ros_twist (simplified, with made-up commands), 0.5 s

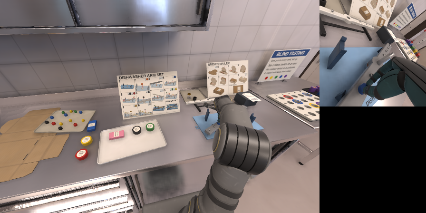R 444 -311 78, 1 -1 -100, 45 -89 2, 0, tips 12 31 105, 14 46 105, 5 37 62. Base. Camera 23 142 566, 78 -16 -61, -20 -98 0

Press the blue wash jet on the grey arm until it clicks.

twist: {linear: {x: 0.000, y: 0.007, z: 0.039}, angular: {x: 0.00, y: 0.00, z: 0.00}}
gripper: {position: 0.000}
thumb: {thumb_x: 0.001, thumb_y: 0.002, thumb_z: 0.000}
index: {index_x: 0.000, index_y: 0.000, index_z: 0.000}
middle: {middle_x: 0.000, middle_y: 0.000, middle_z: 0.000}
cmd_vel: {linear: {x: 0.000, y: 0.000}, angular: {z: 0.000}}
